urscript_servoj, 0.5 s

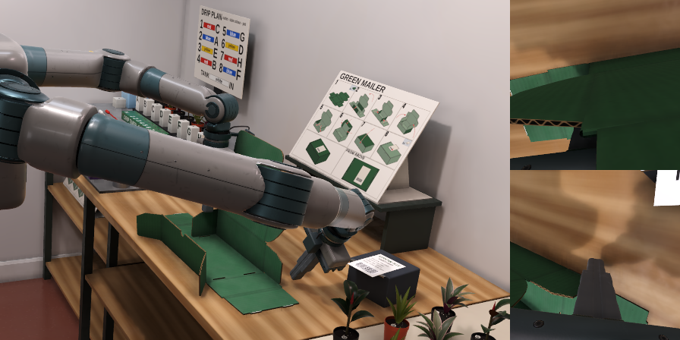R joints 80 34 -101 66 -55 57 -165, 714 -155 33, -2 58 -82, 3 -82 -58, 0. L joints 84 31 -93 92 86 -85 61, 634 159 84, -3 1 -100, 1 -100 -1, 0. Torso joints 729. Base. Camera -157 -1354 721, 50 82 -29, 87 -49 11
servoj([1.3963, 0.5915, -1.7681, 1.1598, -0.9589, 0.9928, -2.8740]) # right
rq_move(255) # right
servoj([1.4612, 0.5461, -1.6208, 1.5971, 1.5022, -1.4877, 1.0659]) # left
rq_move(255) # left
set_torso([0.729])
set_base([0.000, 0.000, 0.0000])

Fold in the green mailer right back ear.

servoj([1.3907, 0.5577, -1.7783, 1.1884, -0.9930, 0.9438, -2.8124]) # right
servoj([1.4337, 0.5352, -1.6319, 1.5609, 1.5004, -1.4702, 1.0364]) # left
set_torso([0.727])
set_base([0.000, 0.000, -0.0001])
